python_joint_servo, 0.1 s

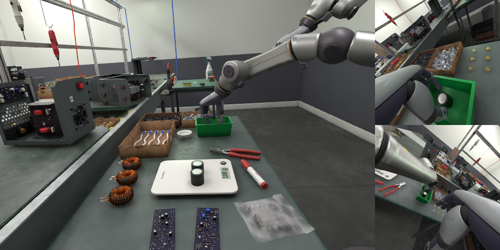R joints -34 28 109 -59 28 59, 532 0 265, 0 0 -100, 95 31 0, 106, tips 16 -12 136, 28 115 137, 6 116 138, -18 116 134. L joints -6 73 42 -27 32 8, 784 165 50, 0 1 -100, -98 18 0, 21, tips 17 -21 137, 25 -81 138, 5 -36 99, -11 -30 88. Camera 394 938 339, 53 -79 -32, -84 -54 -6
right.servo_j([-0.585, 0.495, 1.905, -1.030, 0.481, 1.031])
right.gripper.move(0.106)
right.move_thumb(0.016, -0.012, 0.136)
right.move_index(0.028, 0.115, 0.137)
right.move_middle(0.006, 0.116, 0.138)
right.move_ring(-0.018, 0.116, 0.134)
left.servo_j([-0.111, 1.277, 0.727, -0.471, 0.565, 0.143])
left.gripper.move(0.021)
left.move_thumb(0.017, -0.021, 0.137)
left.move_index(0.025, -0.081, 0.138)
left.move_middle(0.005, -0.036, 0.099)
left.move_ring(-0.011, -0.030, 0.088)

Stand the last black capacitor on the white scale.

left.servo_j([-0.105, 1.289, 0.734, -0.480, 0.545, 0.151])
left.gripper.move(0.015)
left.move_thumb(0.017, -0.026, 0.137)
left.move_index(0.025, -0.076, 0.138)
left.move_middle(0.005, -0.036, 0.098)
left.move_ring(-0.011, -0.030, 0.087)
